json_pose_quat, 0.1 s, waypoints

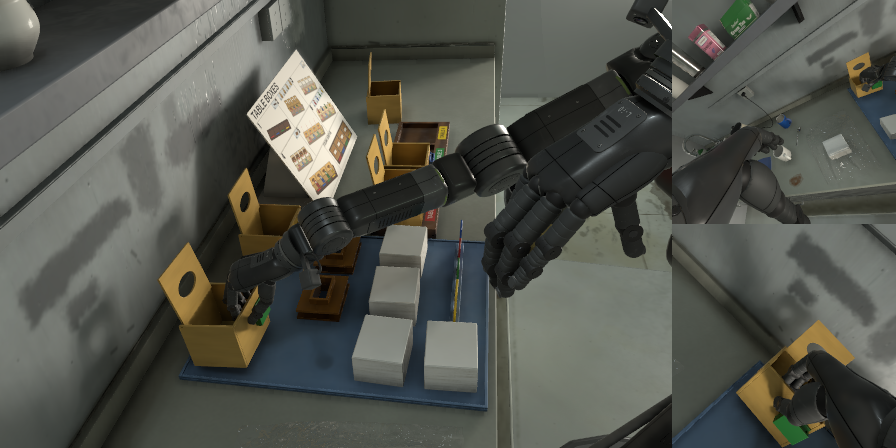R 761 -124 95, 24 -4 -97, 96 -9 25, 1, tips 15 40 124, 20 57 126, 4 53 125, -13 50 122, -28 52 109. L 434 291 473, 0 0 -100, -100 0 0, 96, tips 15 12 123, 21 -106 124, 4 -106 125, -13 -107 122, -28 -104 102. Base. Camera 642 676 793, -5 -83 -56, -99 12 -9
{"right": {"position": [0.761, -0.124, 0.095], "rotation": [0.098, 0.735, 0.666, 0.077], "gripper": 0.001, "thumb": [0.015, 0.040, 0.124], "index": [0.020, 0.057, 0.126], "middle": [0.004, 0.053, 0.125], "ring": [-0.013, 0.050, 0.122], "little": [-0.028, 0.052, 0.109]}, "left": {"position": [0.434, 0.291, 0.473], "rotation": [0.000, 0.707, -0.707, -0.001], "gripper": 0.096, "thumb": [0.015, 0.012, 0.123], "index": [0.021, -0.106, 0.124], "middle": [0.004, -0.106, 0.125], "ring": [-0.013, -0.107, 0.122], "little": [-0.028, -0.104, 0.102]}, "base": [0.000, 0.000, 0.000]}

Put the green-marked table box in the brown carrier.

{"right": {"position": [0.762, -0.121, 0.095], "rotation": [0.100, 0.735, 0.666, 0.077], "gripper": 0.000, "thumb": [0.015, 0.054, 0.119], "index": [0.020, 0.047, 0.122], "middle": [0.004, 0.049, 0.123], "ring": [-0.012, 0.048, 0.121], "little": [-0.028, 0.051, 0.109]}, "left": {"position": [0.433, 0.292, 0.473], "rotation": [0.001, 0.707, -0.707, 0.000]}, "base": [-0.001, -0.003, 0.002]}
